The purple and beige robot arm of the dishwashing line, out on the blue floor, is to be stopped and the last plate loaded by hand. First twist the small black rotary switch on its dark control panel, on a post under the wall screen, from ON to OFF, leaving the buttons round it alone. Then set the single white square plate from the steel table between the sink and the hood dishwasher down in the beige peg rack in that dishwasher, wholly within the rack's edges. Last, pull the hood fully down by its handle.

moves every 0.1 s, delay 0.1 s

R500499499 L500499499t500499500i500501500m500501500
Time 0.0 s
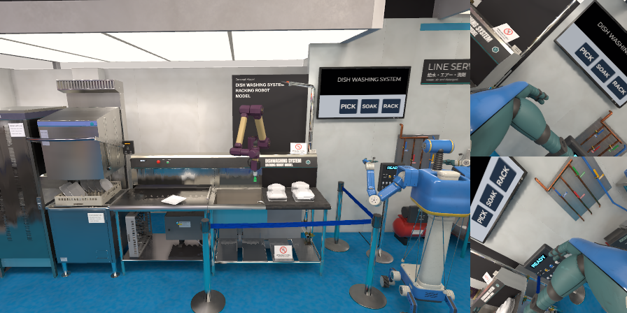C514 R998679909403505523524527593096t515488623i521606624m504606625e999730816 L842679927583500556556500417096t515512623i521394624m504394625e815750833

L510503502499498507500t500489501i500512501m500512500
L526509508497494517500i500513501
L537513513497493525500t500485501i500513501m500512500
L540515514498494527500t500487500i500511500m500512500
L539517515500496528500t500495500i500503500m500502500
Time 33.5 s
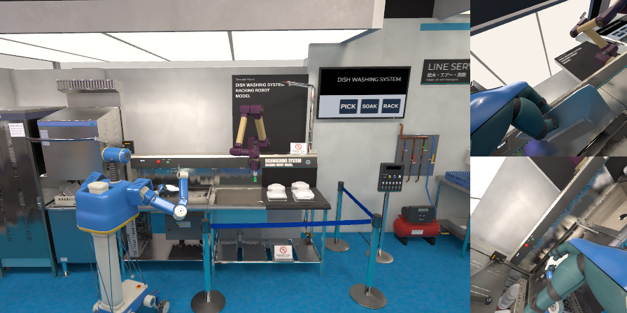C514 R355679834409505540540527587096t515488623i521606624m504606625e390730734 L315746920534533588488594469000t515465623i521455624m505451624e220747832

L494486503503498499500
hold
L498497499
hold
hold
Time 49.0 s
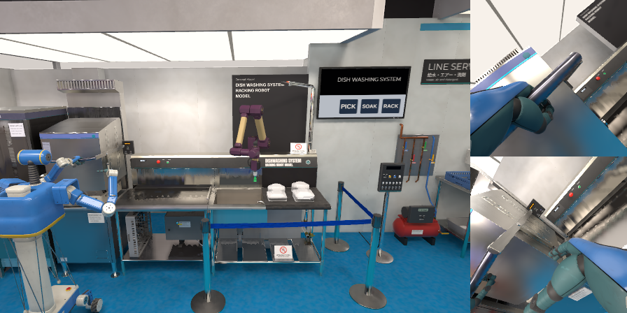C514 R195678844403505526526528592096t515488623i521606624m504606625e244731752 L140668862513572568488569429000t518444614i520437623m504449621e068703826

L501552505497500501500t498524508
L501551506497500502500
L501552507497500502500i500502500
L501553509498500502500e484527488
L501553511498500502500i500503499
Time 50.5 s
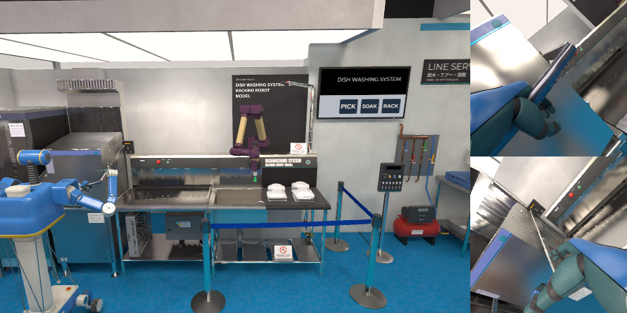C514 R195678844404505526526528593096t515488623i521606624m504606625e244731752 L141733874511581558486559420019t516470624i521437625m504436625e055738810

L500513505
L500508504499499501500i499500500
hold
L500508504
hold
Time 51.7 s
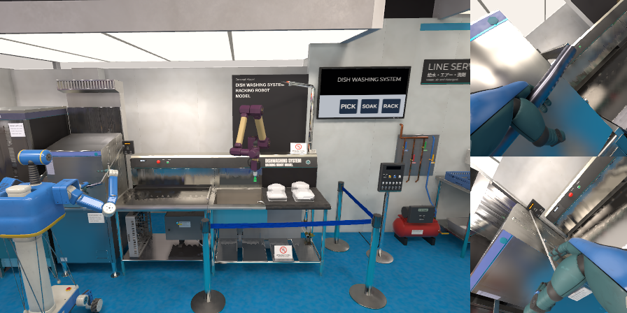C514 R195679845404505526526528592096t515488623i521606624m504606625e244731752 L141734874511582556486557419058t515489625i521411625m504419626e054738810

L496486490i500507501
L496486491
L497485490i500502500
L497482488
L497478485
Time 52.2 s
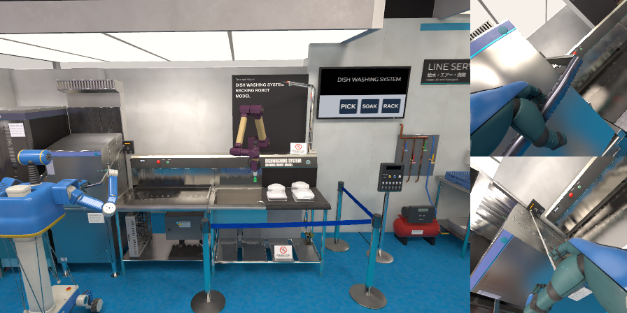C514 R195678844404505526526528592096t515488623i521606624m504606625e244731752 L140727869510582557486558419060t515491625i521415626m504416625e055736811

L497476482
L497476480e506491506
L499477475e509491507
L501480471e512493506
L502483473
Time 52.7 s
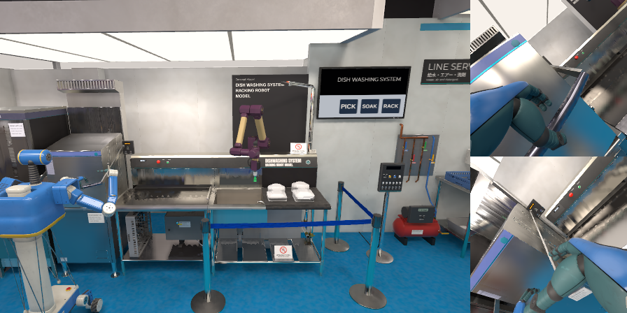C514 R195678844403505526526528592096t515488623i521606624m504606625e244731752 L139716860510582557486558419060t515491625i521416626m504416625e057733814

L501487479
L501492486
L500495492
hold
hold
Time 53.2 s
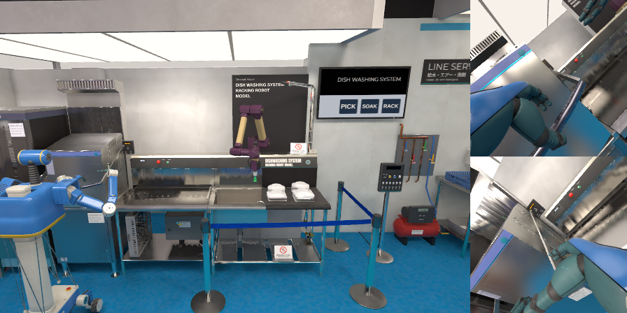C514 R195678844403505526526528592096t515488623i521606624m504606625e244731752 L140710850510582557486558419060t515491625i521416626m504416625e062731815

hold
hold
hold
L499499499
hold
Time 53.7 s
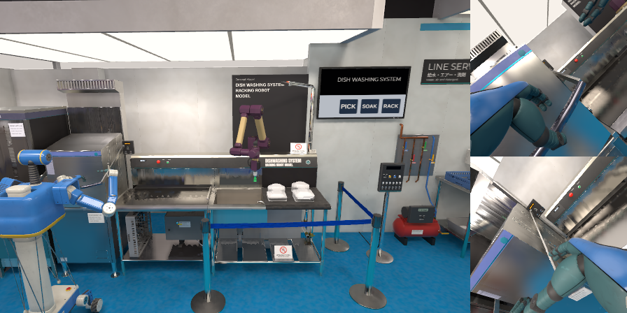C514 R195678844403505526526528592096t515488623i521606624m504606625e244731752 L140710850510582557486557419060t515491625i521416626m504416625e062731815

hold
L499499499
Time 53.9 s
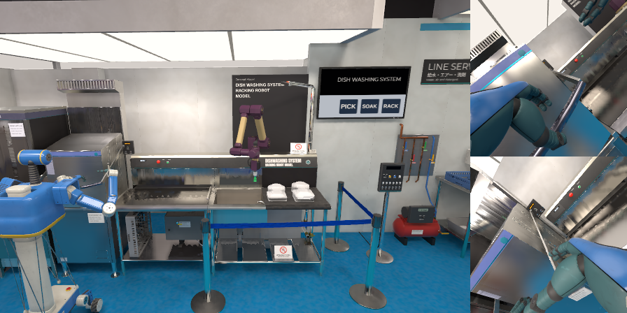C514 R195678844403505526526528592096t515488623i521606624m504606625e244731752 L140710850510582557486557419060t515491625i521416626m504416625e062731815

done
